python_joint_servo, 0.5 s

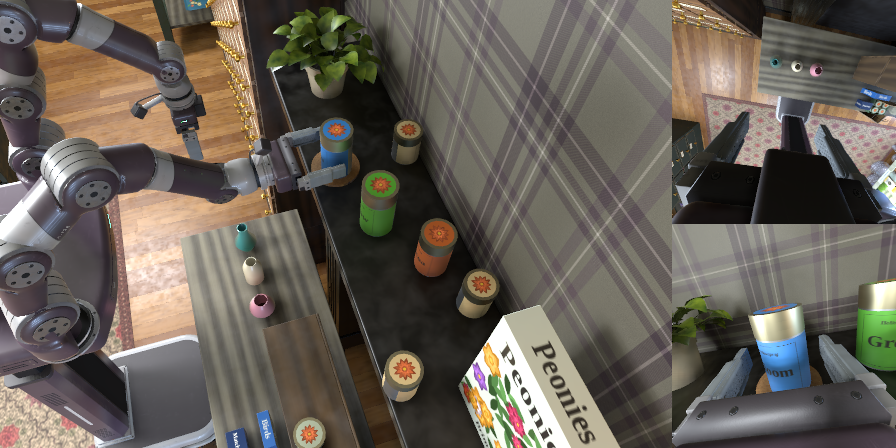R joints -21 10 37 91 -157 53 -15, 658 -46 1400, 100 4 2, 4 -100 0, 94. L joints 0 11 -4 125 0 48 0, 395 189 1271, 0 0 -100, 0 -100 0, 94. Torso joints 920. Camera 461 -718 2215, 16 52 -84, 96 -29 0
right.servo_j([-0.362, 0.183, 0.646, 1.591, -2.739, 0.931, -0.260])
right.gripper.move(0.094)
left.servo_j([0.000, 0.185, -0.064, 2.174, 0.000, 0.831, 0.000])
left.gripper.move(0.094)
torso.move(0.920)

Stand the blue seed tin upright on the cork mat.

right.servo_j([-0.441, -0.089, 0.664, 1.867, -2.621, 0.890, -0.328])
